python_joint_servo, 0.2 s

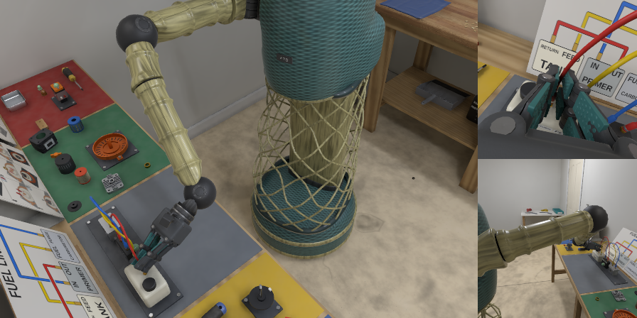R joints 103 7 49 83 32 65 -60, 999 42 118, 91 -18 -37, -19 -98 0, 8. Torso joints 705. Camera 1274 617 1039, -55 -44 -71, -56 82 -8
arm.servo_j([1.804, 0.125, 0.859, 1.444, 0.555, 1.141, -1.046])
arm.gripper.move(0.008)
torso.move(0.705)

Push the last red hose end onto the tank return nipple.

arm.servo_j([1.791, 0.120, 0.855, 1.431, 0.551, 1.133, -1.041])
arm.gripper.move(0.000)
